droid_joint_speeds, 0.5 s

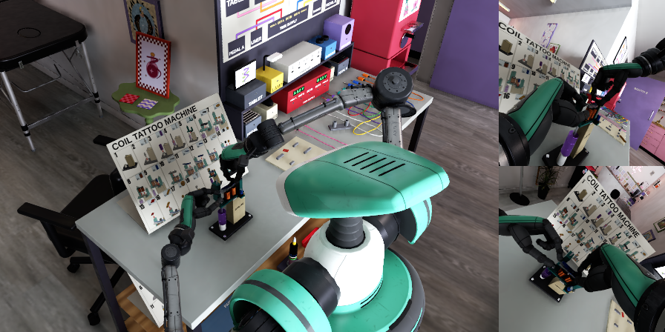R joints -32 133 48 126 81 -52 68, 465 -118 1082, 4 1 -100, 98 19 4, 2, tips 14 35 125, 16 59 126, 6 44 72, -10 41 65, -21 41 57. L joints 27 29 -34 105 121 -29 -17, 465 -53 1055, -18 -97 -15, -84 23 -49, 1, tips 15 -35 125, 16 -59 125, 7 -44 74, -10 -40 66, -22 -39 60. Torso joints 274. Base. Camera -223 566 1950, 51 -56 -65, -74 -67 0

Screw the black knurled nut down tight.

[0.00, 0.00, 0.00, 0.00, 0.00, 0.00, 0.00, 0.92, -0.018, -0.025, 0.005, 0.010, 0.023, 0.004, 0.000, 0.000, 0.000, 0.000, 0.000, 0.000, 0.000, 0.000, 0.000, 0.00, 0.00, 0.00, 0.00, 0.00, 0.00, 0.00, 0.99, 0.000, 0.000, 0.000, 0.000, 0.000, 0.000, 0.000, 0.000, 0.000, 0.000, 0.000, 0.000, 0.000, 0.000, 0.000, 0.000, 0.000, 0.000, 0.000]
